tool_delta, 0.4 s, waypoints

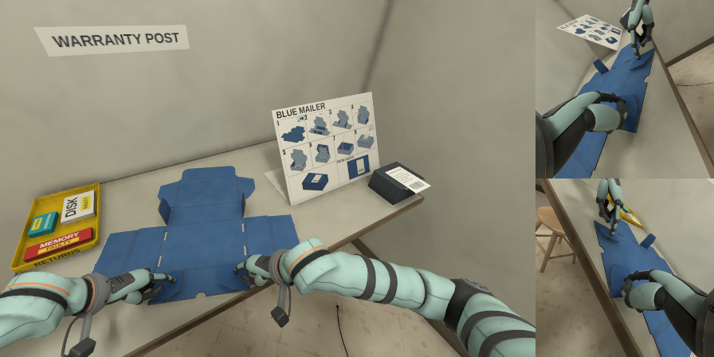R -10 509 236, -5 100 -1, -78 -3 63, 0, tips 28 65 79, 25 94 101, 4 33 54. L -238 507 199, 6 100 2, -54 5 -84, 0, tips 27 -66 79, 24 -93 102, 4 -34 54. Base. Head -10 30. Camera 520, 2 64 77, 100 -3 0

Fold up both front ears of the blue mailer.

R489490474500500500500t500500500i499497502m500500500 L490509476499500500500t500500500i500501499m500500500 B500500500
